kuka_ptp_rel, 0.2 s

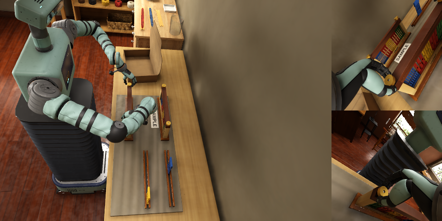R joints 69 37 -84 82 146 -101 -82, 364 -102 983, -1 0 -100, -97 25 1, 28, tips 12 19 105, 20 59 105, 6 59 105. L joints 24 63 -51 130 46 -76 79, 362 207 980, -1 -1 -100, -97 25 1, 28, tips 12 -19 105, 20 -59 105, 5 -60 105. Torso joints 403. Base. Camera 353 -840 2058, 17 60 -78, 99 -9 14

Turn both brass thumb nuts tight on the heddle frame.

R: PTP_REL {A1 2.44, A2 -5.07, A3 -2.05, A4 -2.46, A5 1.46, A6 -12.28, A7 -8.44}
R: GRIP(27.4)
L: PTP_REL {A1 -2.21, A2 -9.97, A3 2.86, A4 0.14, A5 1.65, A6 -26.11, A7 25.06}
L: GRIP(27.9)
